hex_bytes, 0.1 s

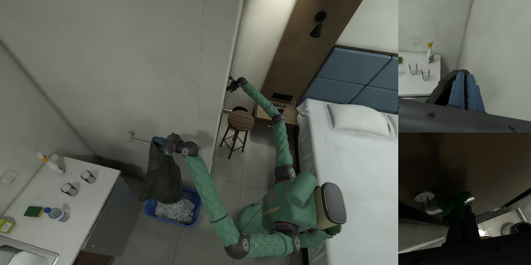R 313 1255 1453, -54 76 35, 40 -13 91, 2. L -194 842 563, -85 26 46, 47 0 88, 4. Camera 2362, 3 81 59, 100 -4 0

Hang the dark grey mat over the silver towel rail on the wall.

75D7F982080C84A7EDFFF8007FF800800800800FFF
